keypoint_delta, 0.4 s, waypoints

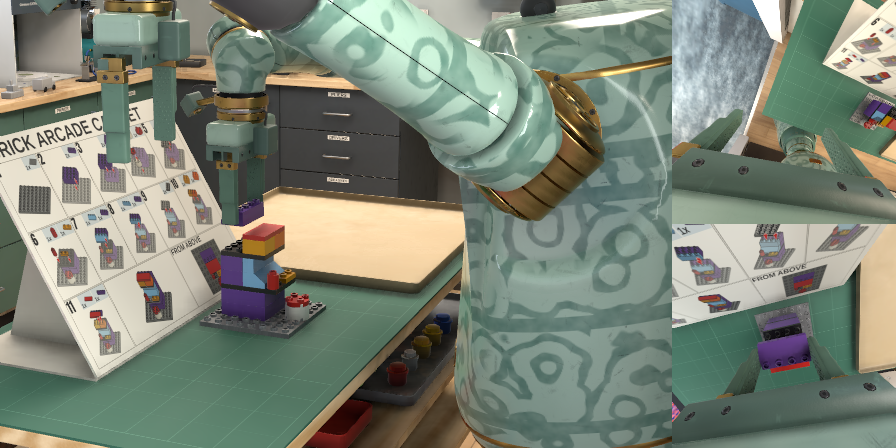R -118 353 1433, 1 100 -1, 37 0 93, 63. L -184 193 1063, 0 100 0, 20 0 98, 110. Base. Camera 499, 0 25 97, 100 -1 0

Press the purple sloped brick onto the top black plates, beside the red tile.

R500502499503501511496500492 L500500500 B500500500
